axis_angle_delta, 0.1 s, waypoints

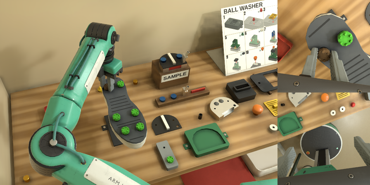R 486 -121 395, 0 0 -100, 0 -100 0, 110. L 598 445 207, 0 -1 -100, -64 -77 1, 23. Base. Camera -136 428 934, 68 -9 -72, -13 -99 0

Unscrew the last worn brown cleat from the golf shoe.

right position: 0.0 -0.1 0.0; rotation: 0.73 -0.69 0.03 0.1
left position: -0.1 -0.1 0.0; rotation: 0.65 -0.67 0.35 0.4; gripper: 3.7
base: 0.0 0.0 0.0
